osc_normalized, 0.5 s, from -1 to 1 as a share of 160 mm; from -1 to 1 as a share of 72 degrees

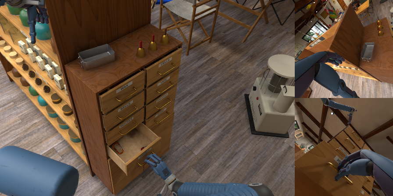R 548 -302 55, 67 66 -34, 24 24 94, 5, tips 14 27 145, 26 47 142, 5 48 142, -11 50 138. L 622 119 845, 0 0 -100, -100 0 0, 116, tips 15 27 139, 23 -111 142, 6 -111 142, -10 -112 137. Camera -230 -296 1402, 69 1 -73, 3 -100 2

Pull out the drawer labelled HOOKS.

[-0.147, -0.148, 0.000, 0.000, 0.000, 0.000, 0.90, -0.015, -0.212, 0.030, 0.040, 0.108, 0.058, 0.001, 0.068, 0.034, -0.002, 0.046, 0.019, 0.001, 0.001, 0.000, 0.000, 0.000, 0.000, -1.00, 0.000, 0.000, 0.000, 0.000, 0.000, 0.000, 0.000, 0.000, 0.000, 0.000, 0.000, 0.000]
